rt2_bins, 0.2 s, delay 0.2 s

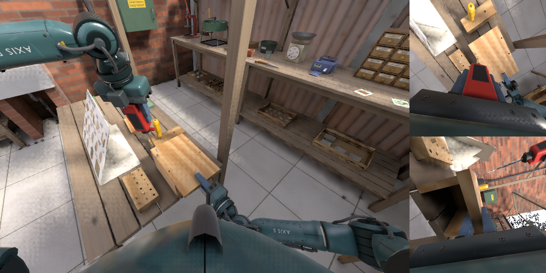R 404 24 129, 78 63 0, 0 0 100, 18. L 463 192 371, 16 -2 -99, -10 -100 1, 42. Base. Head 0 44. Camera 111 0 633, 72 0 -69, 0 -100 0

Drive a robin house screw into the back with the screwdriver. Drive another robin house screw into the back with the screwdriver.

0 128 128 128 128 128 128 255 143 96 139 127 128 129 181 128 128 128 128 128
